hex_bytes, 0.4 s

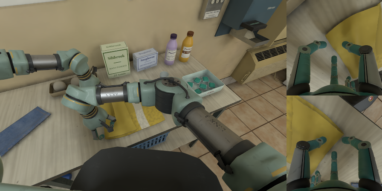R -176 547 259, 9 99 4, -92 10 -39, 48, tips 0 -32 147, 27 16 146, -28 16 146. L -249 548 451, 9 99 4, 92 -10 38, 47, tips 0 32 147, 27 -16 146, -28 -16 146. Base. Head 5 50. Camera 1452, 0 77 64, 100 0 0

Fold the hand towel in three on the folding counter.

7FA80B83A801810871A988008008008008008008008008008047FE83C800800800A95800800800800800800800800800800800800800800
